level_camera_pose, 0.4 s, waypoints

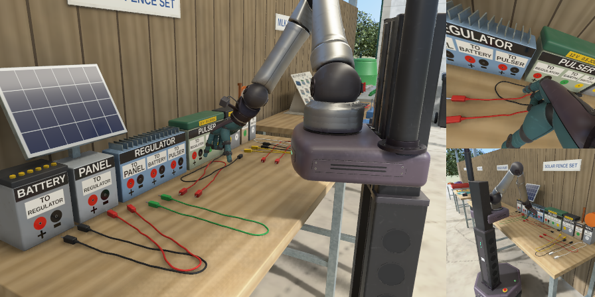R -21 339 1096, -16 96 -25, -69 8 72, 72, tips 15 -12 123, 15 106 124, 6 44 74, -10 40 66, -21 39 60. Base. Camera 425, 0 27 96, 100 0 0
R495585524484596475431508572072t500500500i500500500m500500500r500500500l500500500 B500500500

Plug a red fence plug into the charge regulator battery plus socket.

R479577503450582472451500587072m500500501r500500501
